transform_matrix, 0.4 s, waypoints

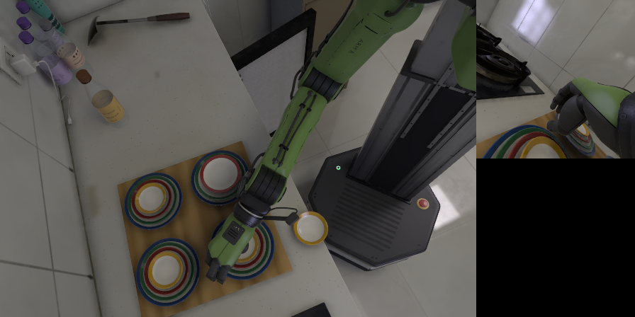R 556 -299 481, 46 -7 -88, 87 -14 47, 24, tips 15 27 125, 24 66 125, 6 66 125, -10 40 66. Base. Camera 570 -157 1254, -31 -29 -90, -48 87 -11
matrix: 0.156 0.873 0.462 0.556 0.988 -0.137 -0.074 -0.299 -0.001 0.468 -0.884 0.481; gripper: 0.024; thumb: 0.015 0.027 0.125; index: 0.024 0.066 0.125; middle: 0.006 0.066 0.125; ring: -0.010 0.040 0.066
base: 0.000 0.000 0.000

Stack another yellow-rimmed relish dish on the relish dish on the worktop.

matrix: 0.148 0.874 0.462 0.546 0.989 -0.131 -0.069 -0.300 0.000 0.468 -0.884 0.468
